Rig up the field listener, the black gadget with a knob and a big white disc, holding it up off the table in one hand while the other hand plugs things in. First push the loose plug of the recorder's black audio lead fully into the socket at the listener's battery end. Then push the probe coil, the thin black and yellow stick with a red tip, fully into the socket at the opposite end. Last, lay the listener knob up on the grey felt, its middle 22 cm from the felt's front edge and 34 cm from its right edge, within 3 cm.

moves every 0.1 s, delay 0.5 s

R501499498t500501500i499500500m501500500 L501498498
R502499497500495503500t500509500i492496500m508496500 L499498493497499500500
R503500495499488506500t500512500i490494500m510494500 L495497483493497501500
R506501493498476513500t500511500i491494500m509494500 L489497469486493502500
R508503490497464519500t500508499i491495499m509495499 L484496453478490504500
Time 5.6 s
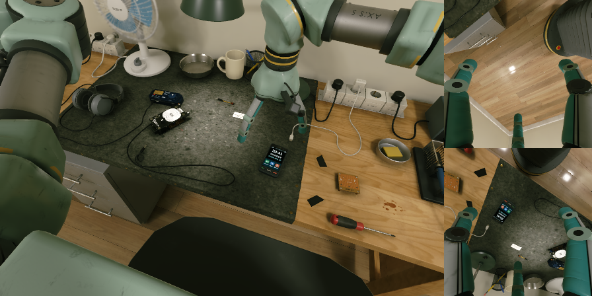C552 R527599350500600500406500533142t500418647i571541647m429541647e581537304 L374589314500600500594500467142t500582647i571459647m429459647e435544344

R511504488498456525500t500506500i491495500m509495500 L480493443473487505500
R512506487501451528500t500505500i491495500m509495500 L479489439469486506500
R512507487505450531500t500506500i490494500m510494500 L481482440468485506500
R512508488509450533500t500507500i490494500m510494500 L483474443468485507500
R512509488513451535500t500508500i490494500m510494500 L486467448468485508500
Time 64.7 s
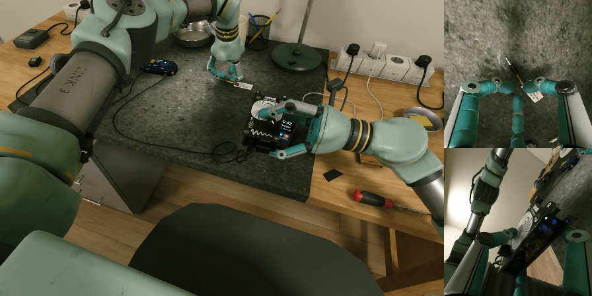C552 R520579331404500528501600500057t500491645i541533646m465532646e610603258 L504613409505599516544483588017t500517633i514492633m486491632e460544343

hold
hold
hold
hold
L499500497t500495500i495502500m504503500
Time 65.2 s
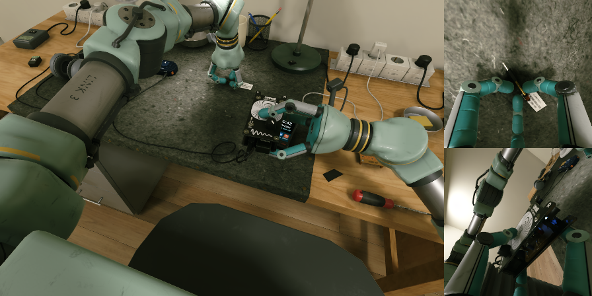C552 R520579331404500528501600500057t500491645i541533646m465532646e610603258 L505618410506599516544483588017t500517633i515492633m486491633e463548343

L499501497
Lt500495500i495502500m504503500
Lt500495500i495503500m504502500
L499500498t500496500i496503500m504502500
Lt500501500i496503500m504502500
Lt500501500i495503500m504503501
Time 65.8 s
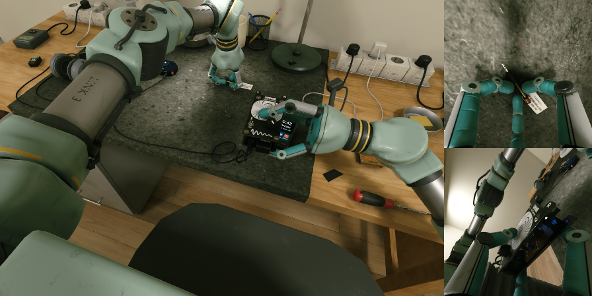C552 R520579331404500528501600500057t500491645i541533646m465532646e610603258 L505619411506599516544483588011t500513633i512493633m488493632e463548343

Lm504503500
Lt500497498i498501498m501501498
Lt500495497i496502496m504502496
hold
Lt500495498
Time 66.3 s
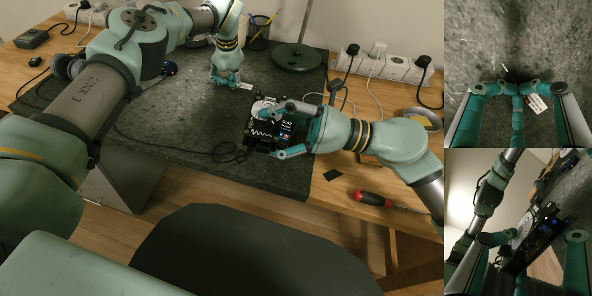C552 R520579331404500528501600500057t500491645i541533646m465532646e610603258 L505619411506599516544483588002t500512633i506496633m493496633e463548343

hold
hold
L499498498
L499495498
L499489498
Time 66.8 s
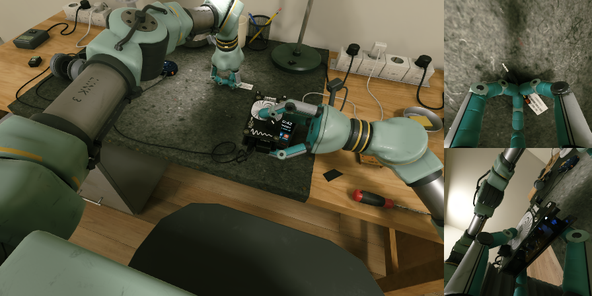C552 R520579331404500528501600500057t500491645i541533646m465532646e610603258 L505619411506599516544483588001t500510632i506496632m493496632e463548343

L500483497500499500500
L500475495499498499500
L502472489498494497500
L507473476494484491500
L513476460490473485500
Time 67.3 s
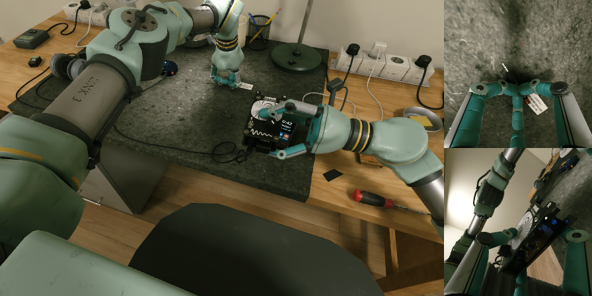C552 R520579331404500528501600500057t500491645i541533646m465532646e610603258 L505618411506599516544483588001t500510633i506496633m493496632e463548343

L519482445484462480500
L522483436480455477500e448493500
L523480433476452476500e449497498
L523472435472451476500
L521460441469451478500
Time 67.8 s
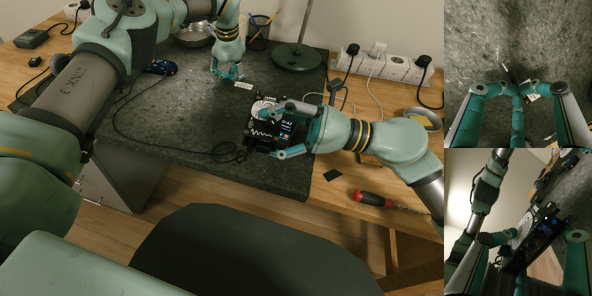C552 R520579331404500528500600500057t500491645i541533646m465532646e610603258 L507610406510599513532484594001t500510633i506496633m493496632e457542343

L519450447465452480500
L517443452462453482500
L518441455460455483500
L523449459459459485500
L529460464460463487500
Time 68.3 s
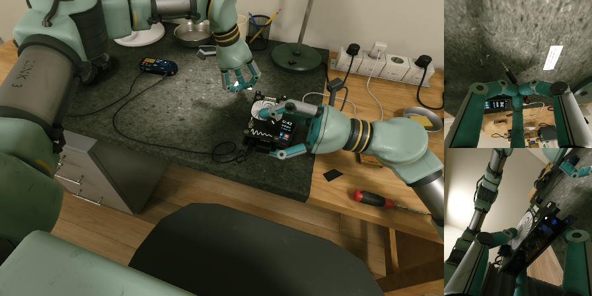C552 R520585335404500528501600500057t500491645i541533646m465532646e610609262 L516608386536593499472512595001t500510633i506496633m493495632e437545346

L529475473466472490500
L525486482475480493500
L517494490
L509497494
L503498497497498499500
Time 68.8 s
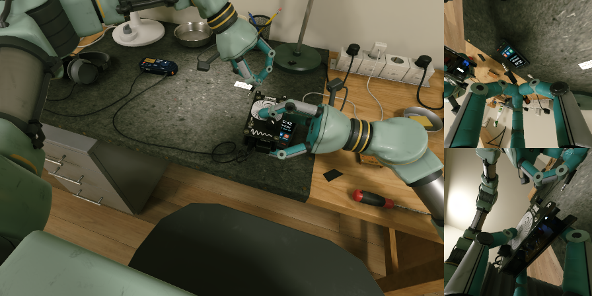C552 R520585335404501528501600500057t500491645i541533646m465532646e610609262 L526587368562576482435563543001t500510633i506496633m493495632e427545344

hold
hold
hold
hold
hold
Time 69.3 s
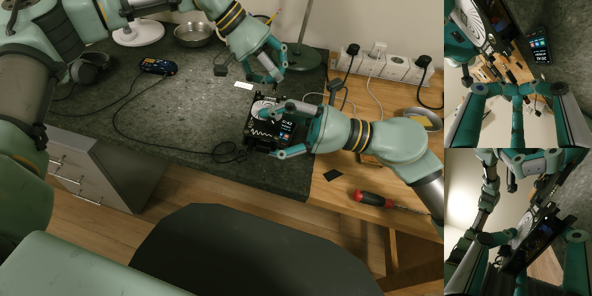C552 R520585335404501528501600500057t500491645i541533646m465532646e610609262 L531585365568570478434571523001t500510633i506496633m493495632e429548345

L500499500
hold
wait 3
L499500497499500501500
L498501495499501501500
L496501493498501502500
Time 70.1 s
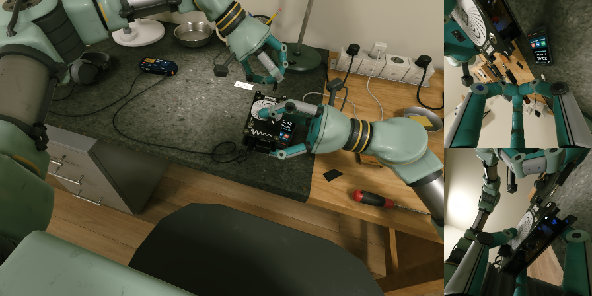C552 R520585335404501528501600500057t500491645i541533646m465532646e610609262 L531585365568570478434572522001t500510633i506496633m493495632e429548345

L496501491498502502500
L496501492498501501500
L497500493
hold
hold
hold
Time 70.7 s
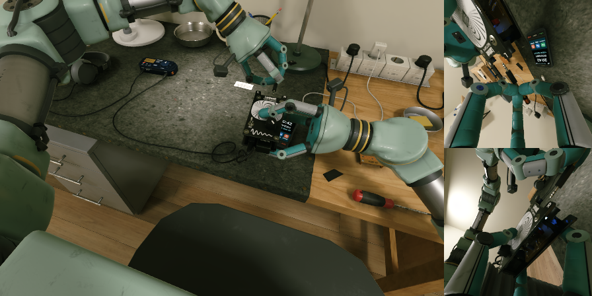C552 R520585335404501528501600500057t500491645i541533646m465532646e610609262 L530585364567570477433571522001t500510633i506496633m493495632e429548345

hold
hold
L499498498501498500500
L498498497501497500500
L498498496
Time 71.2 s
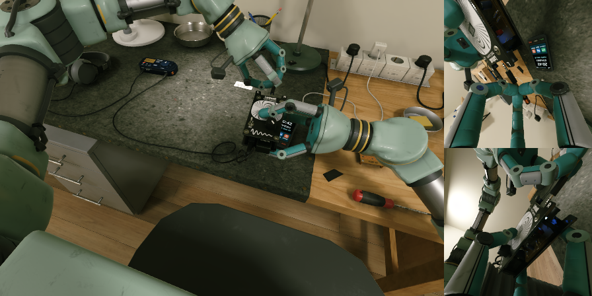C552 R520585335404501528501600500057t500491645i541533646m465532646e610609262 L530586362566570475433571521001t500510633i506496633m493495632e428548344

L498498495
L498498494500499500500
L498498494
L498499493
L497499491
L497499489
L497499488
